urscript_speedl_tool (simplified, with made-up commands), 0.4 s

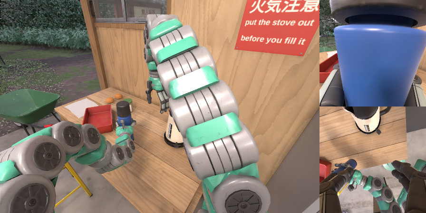R -16 352 590, 0 100 0, 66 0 -75, 88, tips 0 -53 145, 12 52 146, -12 52 147. L -209 515 696, -18 0 98, 98 0 18, 21, tips 0 26 143, 12 -12 144, -12 -12 143. Camera 715, 0 52 85, 100 0 0

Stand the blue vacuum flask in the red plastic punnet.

right: speedl(in_tool([0.021, 0.022, -0.001, 0.00, 0.00, 0.00]), a=5)
right: rq_move(76)
right: set_thumb([0.000, 0.000, 0.000])
right: set_index([0.000, 0.000, 0.000])
right: set_middle([0.000, 0.000, 0.000])
left: speedl(in_tool([0.035, -0.162, 0.176, 0.03, 0.01, 0.00]), a=5)
left: rq_move(244)
left: set_thumb([0.000, 0.000, 0.000])
left: set_index([0.000, 0.000, 0.000])
left: set_middle([0.000, 0.000, 0.000])
